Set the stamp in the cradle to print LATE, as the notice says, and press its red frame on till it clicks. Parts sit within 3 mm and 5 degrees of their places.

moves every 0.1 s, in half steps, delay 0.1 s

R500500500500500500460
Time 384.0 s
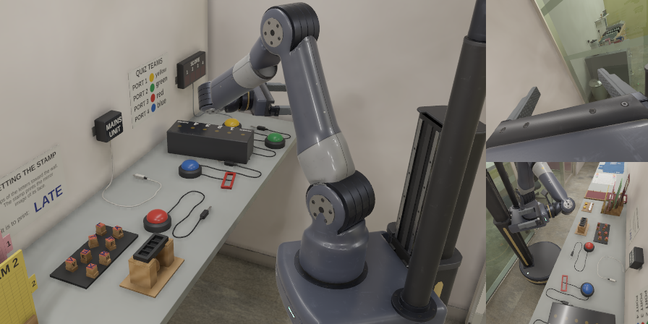C529 R543622564597507523521514403110e527562503

R488510503495498506460
R467528508489498511460
R444550514484496518460
R426564516479494526460
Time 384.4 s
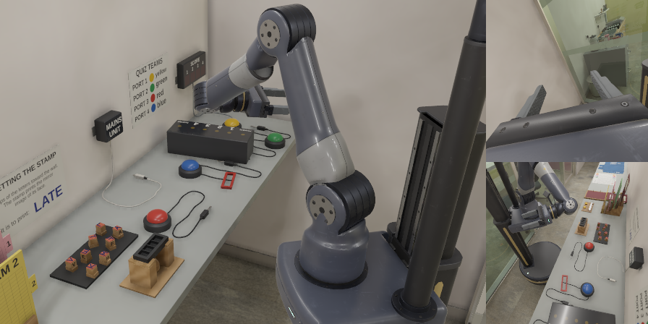C529 R538626566596514523522510403081e525563504

R414568513475492527460
R410570510475490527460
R409568506477488528500
R409566502477488528500
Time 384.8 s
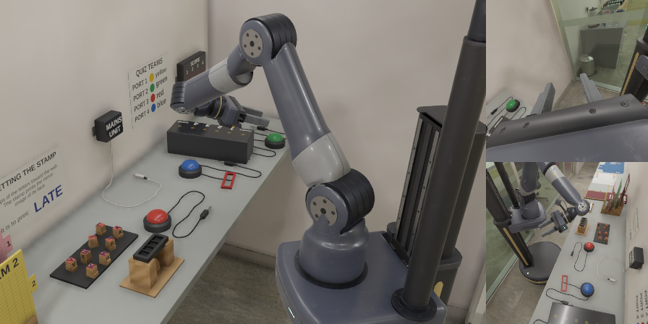C529 R519641569590537524527497404045e516568507

R408564498477488528500
R406562494479486528500
R405558490481486528500
R403558487479486526500
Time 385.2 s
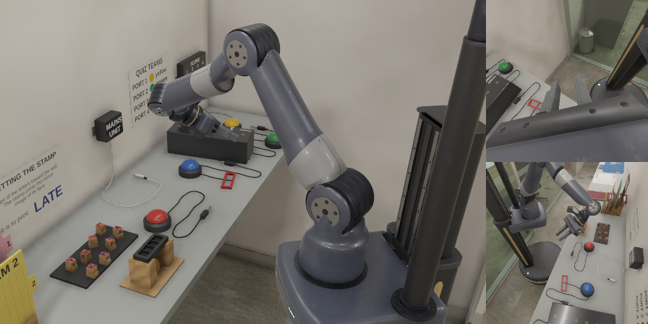C529 R501653568579556525537489408028e508574508

R401554485479486526500
R401550481481486526500
R398544475481484526500
R397534471481484526500
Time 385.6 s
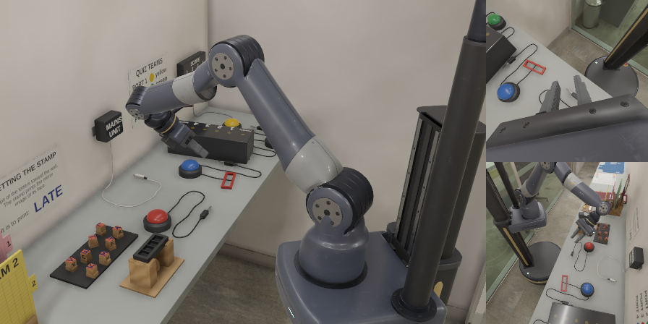C529 R476667564562575522550483415028e500581509

R395522468481484528500
R395514464483482528500
R396508460483482528500
R394506456483482526500
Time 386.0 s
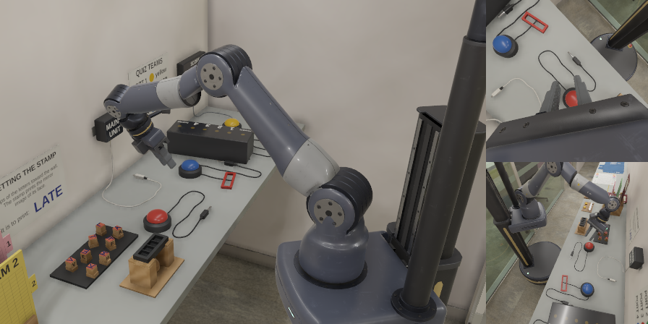C529 R453671557543588518564484425028e494585507

R396512456483484526500
R401526453485484527500
R408540454485484525500
R416552455487484523500
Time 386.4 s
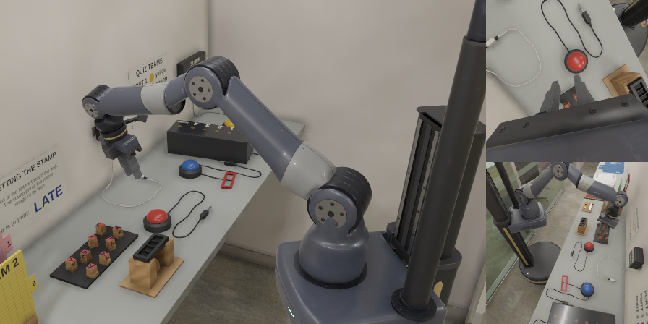C529 R430676547524596511576489436028e488591504

R421560453487486523500
R423560451487486523500
R429548454488488521500
R442528461490490517500
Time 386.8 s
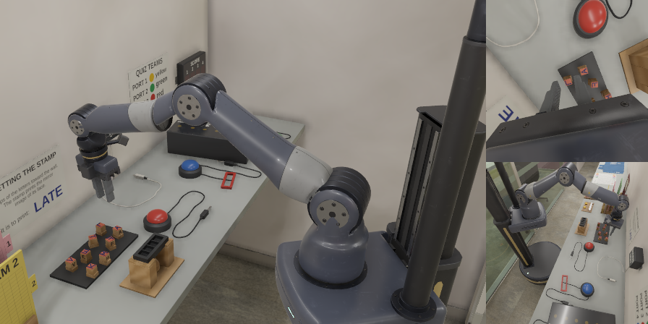C529 R414687538509599504583495445028e481600502

R465510474495494511500
R487500489499498506500
hold
hold
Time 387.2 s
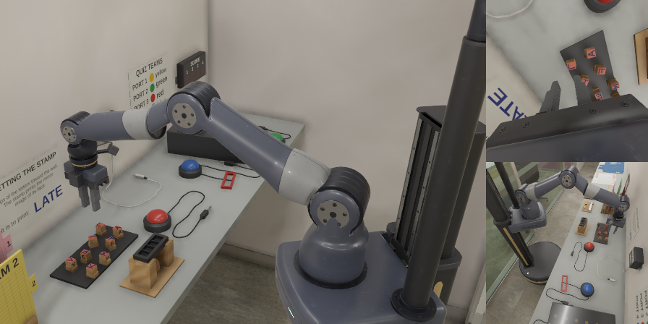C529 R405691532500600500586500449028e479604501

hold
hold
R504498500
R506496501
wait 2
R504502500
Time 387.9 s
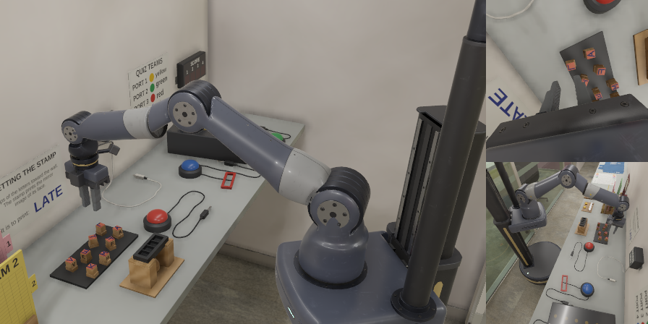C529 R406691532500600500586500449028e479604501

R510524499
R518546500500502500500
R520556500500504500500
R518556500
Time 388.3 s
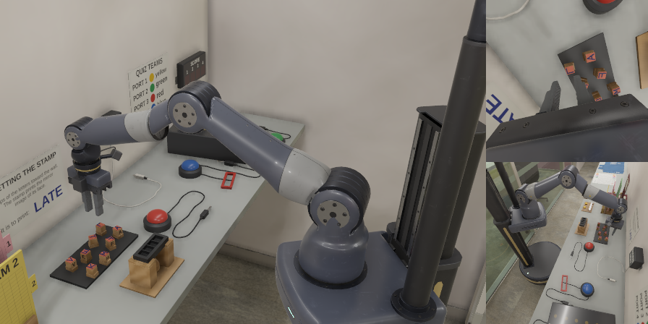C529 R407696533500600500586500449028e479604501

R510550499
R504538500500502502500
R502522500
R502510500500500500500
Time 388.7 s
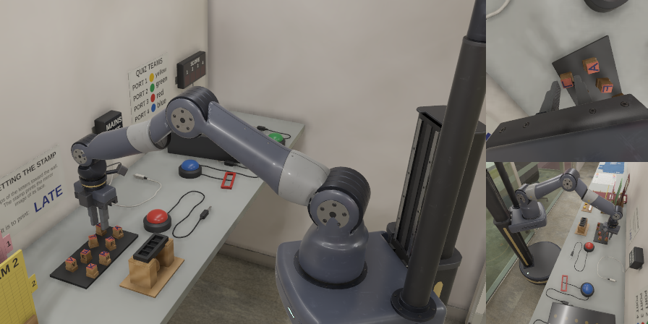C529 R409707533500600500585500447028e477608502

hold
hold
R502496500500500500472
hold
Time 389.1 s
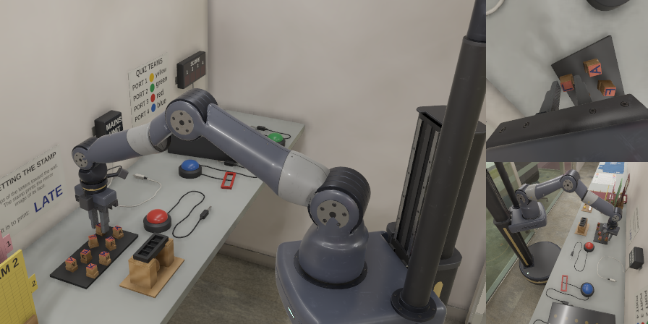C529 R409709533500600500585500447028e477609503

hold
hold
hold
hold
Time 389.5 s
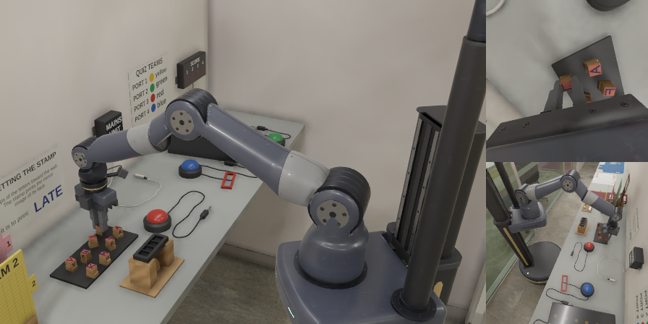C529 R409708533500600500585500447018e477609503

R502472498500506500500
R502444498500516500500
R507426495500542500500
R515424492500568500500
R526430483500582500500
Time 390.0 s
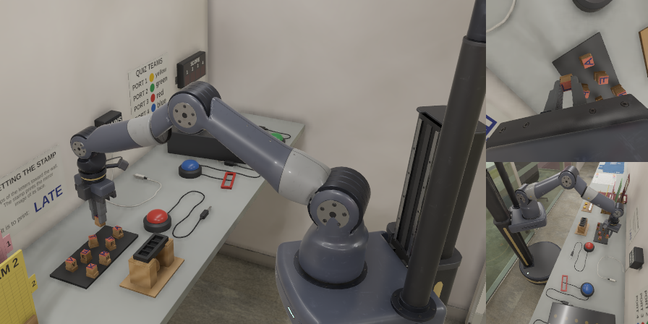C529 R410699532500600500576500434018e479603502

R537448476500584500500
R543466471500586500500
R548478467500588500500
R550484465500588500500
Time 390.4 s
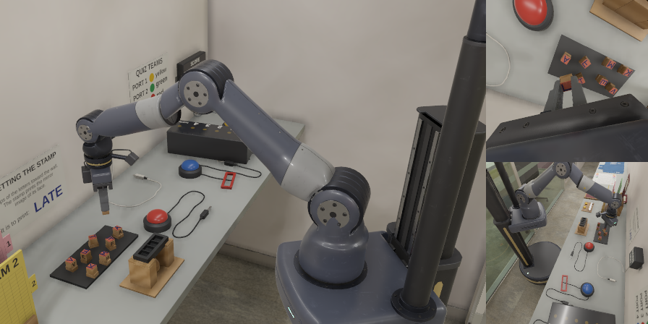C529 R416687528500600500523500403018e486590498

R550488467500588498500
R550488467500590498500
R548488467500588500500
R548488467500588500500
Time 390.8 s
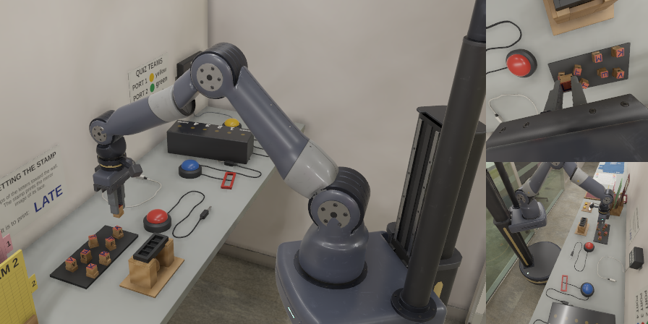C529 R426685521500600500465500406018e493580494

R548490467500588500500
R550490467500590500500
R552488465500590500500
R554490464500586500500
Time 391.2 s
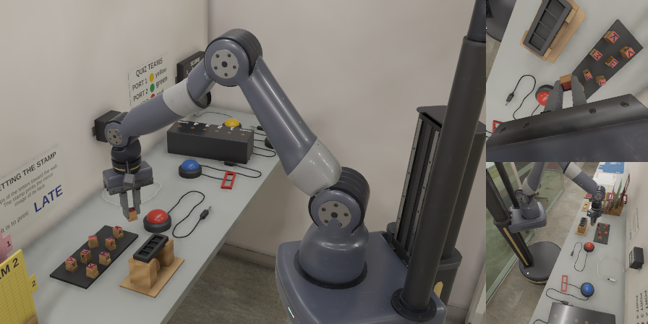C529 R437683513500600500410500456018e500572490

R556494462500584500500
R556502462500576500500
R552510465500566500500
R537522476498546500500
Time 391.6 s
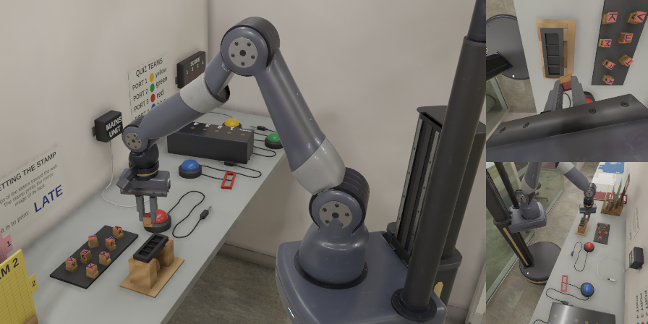C529 R449682505499600500401499516018e508565485

R519530488498526500500
R509522495500510498500
hold
R500500500500500500500
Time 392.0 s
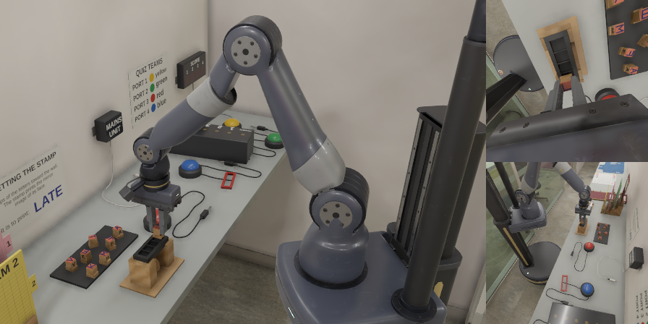C529 R454687502500600500408500538018e508565484

hold
hold
R502498500
R500498500
R496500502
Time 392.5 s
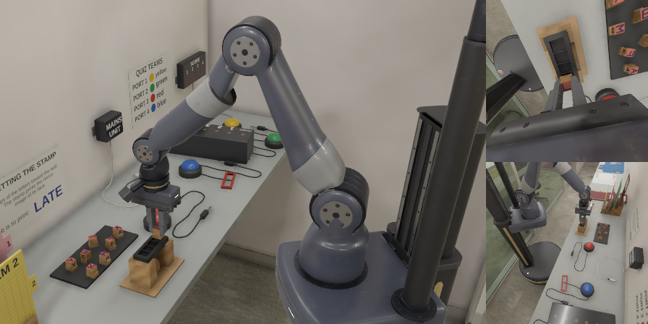C529 R454687502500600500408500538018e508565484

R496502504
R498504502
R500506500
R502508500
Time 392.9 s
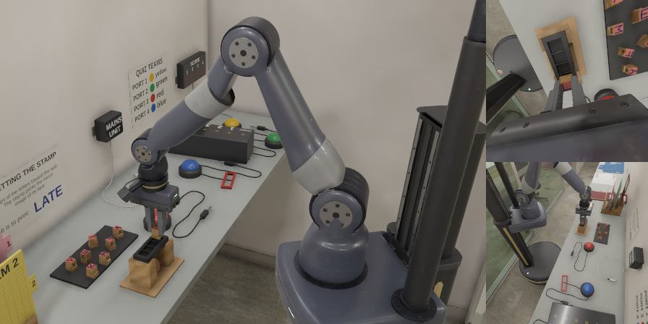C529 R453688502500600500408500538018e507566485

R502510500
R502510500
R500510498
R500508500
